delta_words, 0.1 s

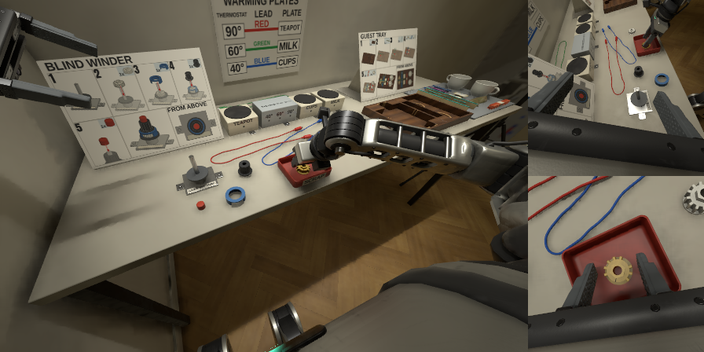R 121 348 399, -12 83 55, 98 0 22, 55. L -305 92 334, 78 48 41, 21 42 -88, 110. Camera 1234, 0 72 70, 100 0 0

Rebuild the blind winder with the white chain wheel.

R right 9 up 37 away 5 cw 2 L right 0
